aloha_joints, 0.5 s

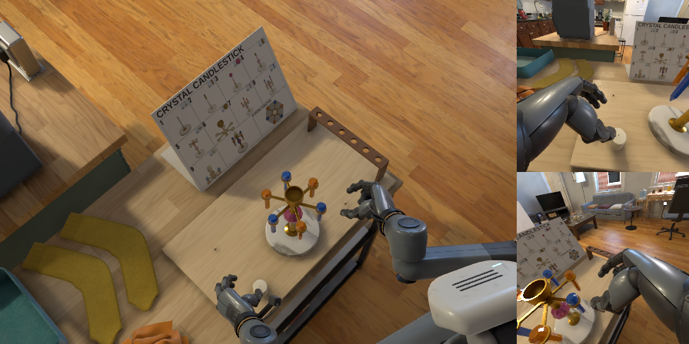R joints 1 53 -52 135 -20 -77 141, 459 -146 1049, 51 45 -73, 59 -80 -7, 26, tips 17 17 124, 26 76 125, 6 44 75, -13 40 67. L joints 21 69 -85 120 -32 -57 165, 432 165 931, 38 -49 -78, -79 -61 1, 51, tips 17 -13 124, 27 -80 125, 6 -81 125, -13 -40 67. Torso joints 820. Camera 67 270 2229, 43 -20 -88, -48 -88 -4
[0.367, 1.213, -1.482, 2.091, -0.551, -0.989, 2.873, 0.53, 0.017, -0.013, 0.124, 0.027, -0.080, 0.125, 0.006, -0.081, 0.125, -0.013, -0.040, 0.067, 0.012, 0.924, -0.907, 2.357, -0.347, -1.342, 2.454, 0.28, 0.017, 0.017, 0.124, 0.026, 0.076, 0.125, 0.006, 0.044, 0.075, -0.013, 0.040, 0.067, 0.820]

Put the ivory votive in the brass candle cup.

[0.213, 1.113, -1.378, 1.971, -0.650, -0.892, 2.809, 0.53, 0.017, -0.013, 0.124, 0.026, -0.080, 0.125, 0.006, -0.081, 0.125, -0.013, -0.040, 0.067, -0.052, 1.082, -0.864, 2.267, -0.388, -1.067, 2.467, 0.28, 0.017, 0.017, 0.124, 0.027, 0.076, 0.125, 0.006, 0.044, 0.075, -0.013, 0.040, 0.066, 0.820]
